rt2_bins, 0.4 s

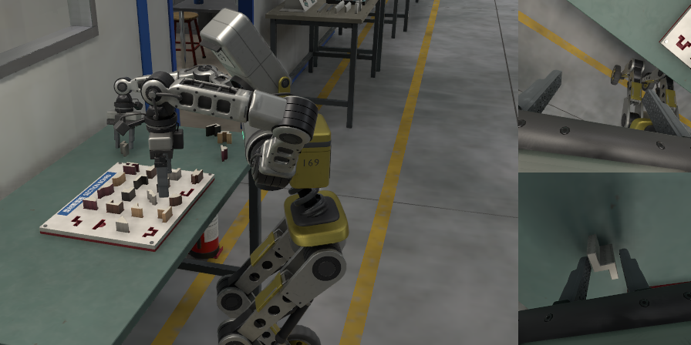R 514 -455 34, 6 21 -98, -96 28 0, 40. L 303 385 294, 0 0 -100, 0 -100 0, 110. Base. Camera 185 1669 907, -6 -90 -42, -100 7 -1

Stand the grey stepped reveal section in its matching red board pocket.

0 128 128 128 128 128 128 255 128 128 128 128 128 128 0 128 128 128
